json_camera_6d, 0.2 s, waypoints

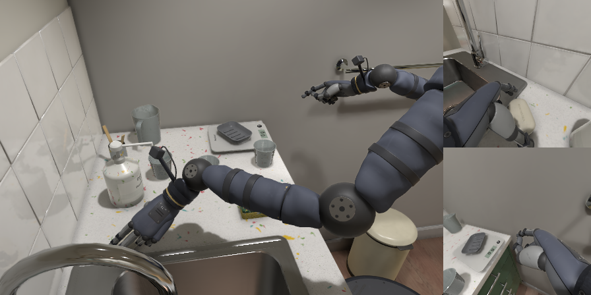R 320 -143 1090, -67 70 23, -29 -54 79, 0, tips 33 78 95, 29 110 121, 5 40 64, -10 38 59, -22 38 55. L -214 198 766, -53 49 69, 47 -51 72, 96, tips 15 12 123, 24 -105 124, 6 -106 125, -10 -40 66, -21 -40 59. Camera 638, -1 -82 -57
{"right": {"position": [0.320, -0.143, 1.090], "rotation": [-0.682, -0.467, -0.562, -0.287, -0.536, 0.794], "gripper": 0.000, "thumb": [0.033, 0.078, 0.095], "index": [0.029, 0.110, 0.121], "middle": [0.005, 0.040, 0.064], "ring": [-0.010, 0.038, 0.059], "little": [-0.022, 0.038, 0.055]}, "left": {"position": [-0.214, 0.198, 0.766], "rotation": [-0.703, -0.711, -0.039, 0.471, -0.505, 0.723], "gripper": 0.096, "thumb": [0.015, 0.012, 0.123], "index": [0.024, -0.105, 0.124], "middle": [0.006, -0.106, 0.125], "ring": [-0.010, -0.040, 0.066], "little": [-0.021, -0.040, 0.059]}}

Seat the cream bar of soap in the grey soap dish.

{"right": {"position": [0.320, -0.143, 1.090], "rotation": [-0.682, -0.467, -0.563, -0.287, -0.536, 0.794], "gripper": 0.000, "thumb": [0.033, 0.078, 0.095], "index": [0.028, 0.110, 0.122], "middle": [0.006, 0.040, 0.064], "ring": [-0.010, 0.038, 0.059], "little": [-0.022, 0.038, 0.055]}, "left": {"position": [-0.217, 0.209, 0.776], "rotation": [-0.702, -0.711, -0.039, 0.470, -0.505, 0.724], "gripper": 0.096, "thumb": [0.014, 0.012, 0.123], "index": [0.024, -0.106, 0.125], "middle": [0.006, -0.106, 0.125], "ring": [-0.010, -0.040, 0.066], "little": [-0.022, -0.040, 0.058]}}
